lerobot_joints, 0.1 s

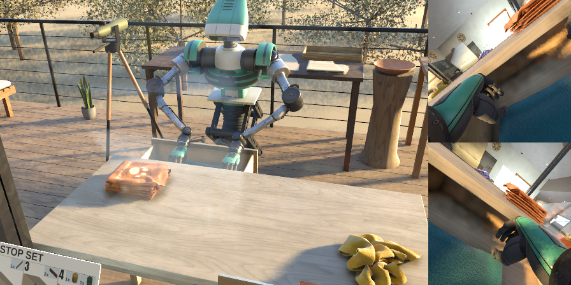R joints 71 34 -104 87 -12 -51 110, 615 -95 717, 45 6 -89, 89 1 45, 24, tips 15 27 124, 21 67 125, 4 66 125, -13 66 122, -28 69 109. L joints 69 39 -102 90 -13 -51 110, 604 132 711, 43 -4 -90, -90 -1 -43, 25, tips 15 -27 124, 21 -67 125, 4 -67 125, -13 -67 122, -28 -69 109. Torso joints 222. Base. Camera 2171 655 1733, -84 -31 -45, -32 95 -4
{"right_j1.pos": 71.0, "right_j2.pos": 33.9, "right_j3.pos": -103.8, "right_j4.pos": 86.7, "right_j5.pos": -12.4, "right_j6.pos": -51.2, "right_j7.pos": 110.5, "right_grip.pos": 25, "right_thumb_x.pos": 15.1, "right_thumb_y.pos": 27.3, "right_thumb_z.pos": 124.1, "right_index_x.pos": 20.9, "right_index_y.pos": 66.9, "right_index_z.pos": 124.9, "right_middle_x.pos": 4.2, "right_middle_y.pos": 66.2, "right_middle_z.pos": 124.7, "right_ring_x.pos": -12.7, "right_ring_y.pos": 66.4, "right_ring_z.pos": 121.7, "right_little_x.pos": -27.7, "right_little_y.pos": 69.2, "right_little_z.pos": 109.5, "left_j1.pos": 68.8, "left_j2.pos": 39.2, "left_j3.pos": -101.9, "left_j4.pos": 89.8, "left_j5.pos": -13.4, "left_j6.pos": -50.7, "left_j7.pos": 109.5, "left_grip.pos": 26, "left_thumb_x.pos": 15.4, "left_thumb_y.pos": -27.0, "left_thumb_z.pos": 124.0, "left_index_x.pos": 21.2, "left_index_y.pos": -66.6, "left_index_z.pos": 125.4, "left_middle_x.pos": 3.9, "left_middle_y.pos": -66.6, "left_middle_z.pos": 125.5, "left_ring_x.pos": -12.7, "left_ring_y.pos": -66.6, "left_ring_z.pos": 121.6, "left_little_x.pos": -27.5, "left_little_y.pos": -69.0, "left_little_z.pos": 109.2, "t1.pos": 222.1, "forward.pos": 0.0, "left.pos": 0.0, "turn_left.pos": 0.0}

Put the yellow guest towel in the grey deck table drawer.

{"right_j1.pos": 71.7, "right_j2.pos": 34.6, "right_j3.pos": -103.2, "right_j4.pos": 88.3, "right_j5.pos": -12.1, "right_j6.pos": -51.9, "right_j7.pos": 109.5, "right_grip.pos": 26, "right_thumb_x.pos": 15.0, "right_thumb_y.pos": 27.5, "right_thumb_z.pos": 124.1, "right_index_x.pos": 20.8, "right_index_y.pos": 66.9, "right_index_z.pos": 124.9, "right_middle_x.pos": 4.1, "right_middle_y.pos": 66.1, "right_middle_z.pos": 124.8, "right_ring_x.pos": -12.7, "right_ring_y.pos": 66.4, "right_ring_z.pos": 121.7, "right_little_x.pos": -27.6, "right_little_y.pos": 69.2, "right_little_z.pos": 109.5, "left_j1.pos": 69.4, "left_j2.pos": 40.1, "left_j3.pos": -101.2, "left_j4.pos": 91.4, "left_j5.pos": -13.2, "left_j6.pos": -51.4, "left_j7.pos": 108.7, "left_grip.pos": 26, "left_thumb_x.pos": 15.4, "left_thumb_y.pos": -26.8, "left_thumb_z.pos": 124.3, "left_index_x.pos": 21.3, "left_index_y.pos": -66.6, "left_index_z.pos": 125.4, "left_middle_x.pos": 3.9, "left_middle_y.pos": -66.3, "left_middle_z.pos": 125.1, "left_ring_x.pos": -12.9, "left_ring_y.pos": -67.0, "left_ring_z.pos": 121.8, "left_little_x.pos": -27.4, "left_little_y.pos": -69.2, "left_little_z.pos": 109.1, "t1.pos": 222.1, "forward.pos": 0.0, "left.pos": 0.1, "turn_left.pos": 0.0}
